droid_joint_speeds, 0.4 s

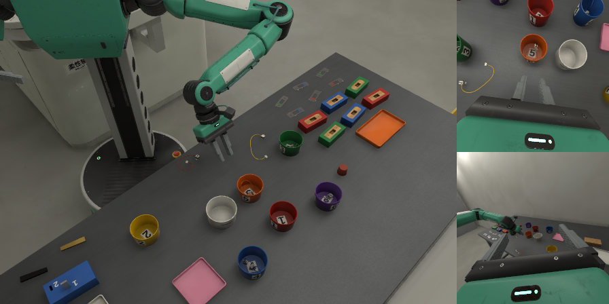R joints 41 24 -17 119 -90 63 -21, 548 -54 414, 23 97 -7, 97 -23 1, 110. L joints 49 78 -64 124 -134 82 90, 506 457 110, 38 32 -87, 64 -76 0, 26. Torso joints 693. Camera 1259 443 1010, -65 2 -76, 5 100 -1

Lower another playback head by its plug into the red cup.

[0.00, 0.00, 0.00, 0.00, 0.00, 0.00, 0.00, 0.00, 0.05, -0.45, -0.13, 0.23, -0.05, 0.79, 1.00, 0.77, 0.001]
